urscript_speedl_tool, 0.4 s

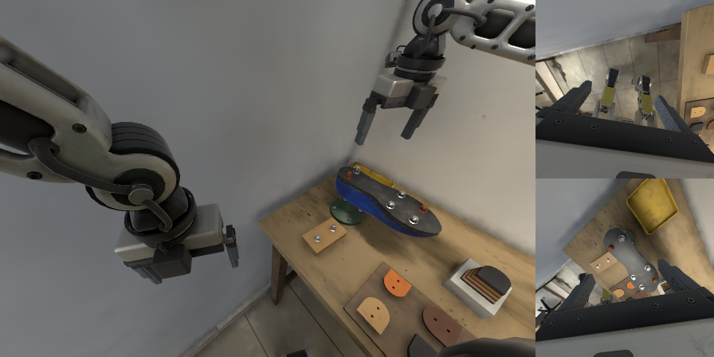R 262 209 374, 0 100 0, 98 0 21, 110. L -116 309 128, 0 100 0, 98 0 21, 110. Base. Camera 492, 0 67 74, 100 0 0

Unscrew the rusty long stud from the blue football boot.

speedl(in_tool([0.000, 0.002, 0.000, 0.00, 0.00, 0.00]), a=5) # right
rq_move(0) # right
speedl(in_tool([0.000, 0.002, 0.000, 0.00, 0.00, 0.00]), a=5) # left
rq_move(0) # left
set_base([0.000, 0.000, 0.044])
